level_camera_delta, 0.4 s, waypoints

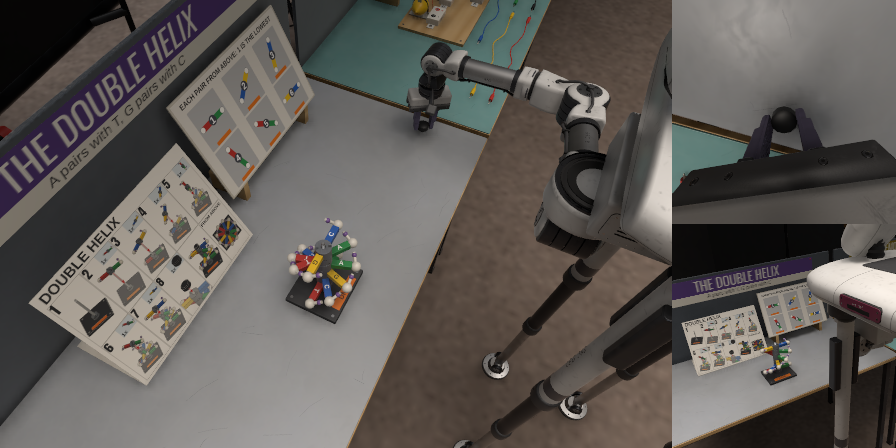R 250 1009 1029, -1 100 0, -99 -1 -12, 33. Base. Camera 1803, 0 83 56, 100 0 0

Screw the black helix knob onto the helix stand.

R495380490500497500467 B500500500
